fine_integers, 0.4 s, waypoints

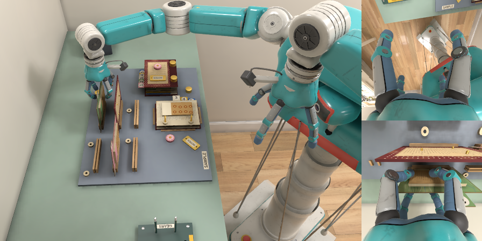R 456 -624 105, 0 1 -100, 99 13 0, 43, tips 0 -29 123, 28 0 123, 0 28 123, -29 0 123. L 352 -35 397, 0 0 -100, 0 -100 0, 126, tips 0 73 123, 73 0 123, 0 -73 123, -73 0 123. Base. Camera 802 144 883, -45 -48 -75, -75 66 3
45564,-62423,10547,-20659,-23587,-90,4338,0,-2851,12297,2836,0,12329,0,2827,12304,-2853,0,12332,35239,-3543,39672,31407,2,-33,12610,0,7273,12312,7278,0,12309,0,-7278,12309,-7280,0,12308,0,0,0

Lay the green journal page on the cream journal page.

45562,-62439,10588,-20729,-23438,-44,3240,0,-2205,12298,2117,0,12335,0,2210,12308,-2086,0,12340,35224,-3544,39671,31420,-7,-21,12610,0,7273,12312,7278,0,12309,0,-7278,12309,-7281,0,12308,72,-1,0
